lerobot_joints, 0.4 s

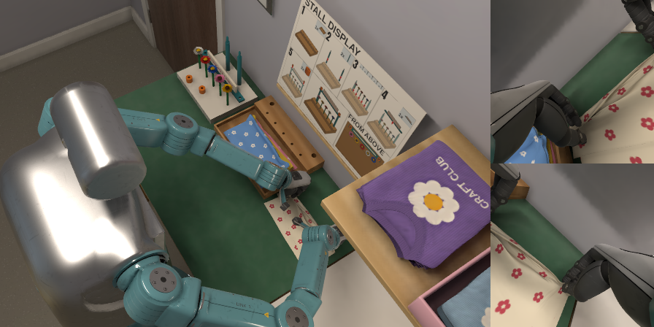R joints 64 40 -82 79 35 -48 58, 592 -247 29, 0 0 -100, 100 0 0, 0, tips 14 34 123, 21 45 124, 5 44 124. L joints 65 -9 -84 43 24 -56 70, 594 -51 19, 1 0 -100, -100 0 -1, 10, tips 10 -12 124, 19 -31 114, 5 -42 119. Torso joints 314. Base. Camera 64 -550 1399, 28 42 -86, 85 -53 2
{"right_j1.pos": 63.8, "right_j2.pos": 40.2, "right_j3.pos": -82.2, "right_j4.pos": 79.4, "right_j5.pos": 34.6, "right_j6.pos": -47.5, "right_j7.pos": 58.5, "right_grip.pos": 0, "right_thumb_x.pos": 14.0, "right_thumb_y.pos": 33.7, "right_thumb_z.pos": 123.4, "right_index_x.pos": 21.3, "right_index_y.pos": 44.8, "right_index_z.pos": 123.7, "right_middle_x.pos": 4.9, "right_middle_y.pos": 44.1, "right_middle_z.pos": 123.8, "left_j1.pos": 65.2, "left_j2.pos": -8.9, "left_j3.pos": -84.3, "left_j4.pos": 43.2, "left_j5.pos": 24.1, "left_j6.pos": -56.4, "left_j7.pos": 70.2, "left_grip.pos": 11, "left_thumb_x.pos": 9.5, "left_thumb_y.pos": -11.5, "left_thumb_z.pos": 124.3, "left_index_x.pos": 18.9, "left_index_y.pos": -31.3, "left_index_z.pos": 113.7, "left_middle_x.pos": 4.7, "left_middle_y.pos": -42.5, "left_middle_z.pos": 119.1, "t1.pos": 314.0, "forward.pos": 0.0, "left.pos": 0.0, "turn_left.pos": 0.0}

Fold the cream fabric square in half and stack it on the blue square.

{"right_j1.pos": 63.8, "right_j2.pos": 40.2, "right_j3.pos": -82.2, "right_j4.pos": 79.6, "right_j5.pos": 34.6, "right_j6.pos": -47.6, "right_j7.pos": 58.5, "right_grip.pos": 0, "right_thumb_x.pos": 19.4, "right_thumb_y.pos": 67.2, "right_thumb_z.pos": 107.5, "right_index_x.pos": 18.2, "right_index_y.pos": 25.1, "right_index_z.pos": 112.2, "right_middle_x.pos": 5.1, "right_middle_y.pos": 34.5, "right_middle_z.pos": 117.8, "left_j1.pos": 65.4, "left_j2.pos": -6.1, "left_j3.pos": -87.3, "left_j4.pos": 50.3, "left_j5.pos": 20.3, "left_j6.pos": -58.9, "left_j7.pos": 76.2, "left_grip.pos": 11, "left_thumb_x.pos": 9.3, "left_thumb_y.pos": -10.6, "left_thumb_z.pos": 124.7, "left_index_x.pos": 19.1, "left_index_y.pos": -31.8, "left_index_z.pos": 114.0, "left_middle_x.pos": 4.7, "left_middle_y.pos": -42.6, "left_middle_z.pos": 118.6, "t1.pos": 313.4, "forward.pos": -0.1, "left.pos": 0.0, "turn_left.pos": 0.0}
